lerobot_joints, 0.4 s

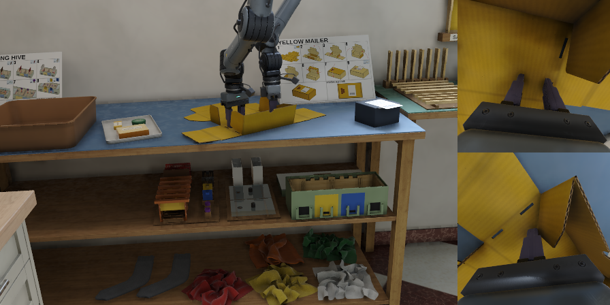R joints 50 3 -123 68 -43 -20 110, 270 -13 888, -8 4 -100, -72 69 9, 0. L joints 6 9 -34 65 -24 -64 39, 358 110 875, 0 0 -100, 28 96 0, 40. Torso joints 753. Base. Camera -826 1374 1392, 65 -67 -34, -73 -68 -5
{"right_j1.pos": 50.4, "right_j2.pos": 3.0, "right_j3.pos": -123.3, "right_j4.pos": 67.8, "right_j5.pos": -43.2, "right_j6.pos": -19.7, "right_j7.pos": 110.3, "right_grip.pos": 0, "left_j1.pos": 5.8, "left_j2.pos": 8.5, "left_j3.pos": -34.1, "left_j4.pos": 65.4, "left_j5.pos": -23.7, "left_j6.pos": -63.6, "left_j7.pos": 38.6, "left_grip.pos": 42, "t1.pos": 752.6, "forward.pos": 0.0, "left.pos": 0.0, "turn_left.pos": 0.0}

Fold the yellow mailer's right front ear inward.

{"right_j1.pos": 60.2, "right_j2.pos": 7.2, "right_j3.pos": -123.5, "right_j4.pos": 76.8, "right_j5.pos": -47.4, "right_j6.pos": -20.8, "right_j7.pos": 100.9, "right_grip.pos": 60, "left_j1.pos": 6.0, "left_j2.pos": 8.6, "left_j3.pos": -34.9, "left_j4.pos": 64.2, "left_j5.pos": -22.7, "left_j6.pos": -62.5, "left_j7.pos": 38.3, "left_grip.pos": 43, "t1.pos": 751.7, "forward.pos": 0.1, "left.pos": -0.1, "turn_left.pos": 0.0}
